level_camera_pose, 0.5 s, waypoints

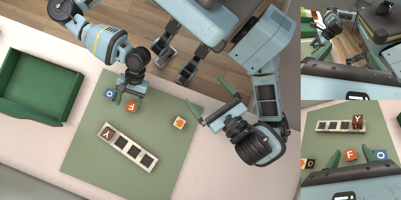R -88 904 79, -22 70 -68, -95 0 31, 66. L 165 699 102, -53 31 79, 81 -6 58, 110. Base. Camera 1839, 0 99 11, 100 0 0
R478726270478570432405500531066 L541675275447531579581494558110 B500500500

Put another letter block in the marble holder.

R482730274483570431403500524066
